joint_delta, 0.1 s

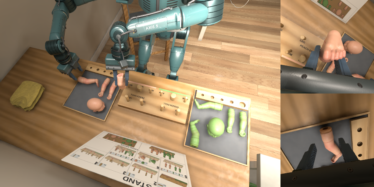R joints 88 55 -91 80 -91 87 -63, 524 -364 94, 0 0 -100, -100 3 0, 53. L joints 112 1 -106 71 92 -74 89, 569 -45 220, 42 1 -91, 30 -94 13, 33. Torso joints 327. Base. Camera 832 176 755, -39 -21 -90, -32 95 -8

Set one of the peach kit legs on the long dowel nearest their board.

R500500500501500499501500 L496510480546446538471467
